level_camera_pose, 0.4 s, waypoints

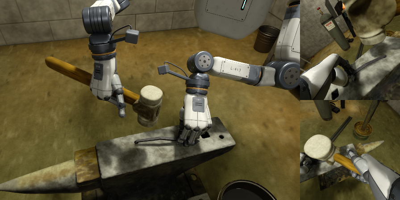R -41 437 423, 49 85 19, -42 42 -80, 0, tips 64 97 78, 21 33 77, 5 30 64, -11 29 57, -27 33 62. L 123 521 362, -15 98 -14, -8 13 99, 4, tips 15 -36 124, 23 -55 125, 5 -55 124, -10 -43 56, -22 -42 51. Camera 539, 4 71 70, 100 -6 0
R490609356549585519458542420000t500500500i500500500m500500500r500500500l500500500 L531630340485598486492513599004t500500500i500500500m500500500r500500500l500500500

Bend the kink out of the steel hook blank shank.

R489607356550584520459543419000t500499501i500498489m500503494r500503495l500501497 L531630340485598486492513599000t503480493i499509496m501508497
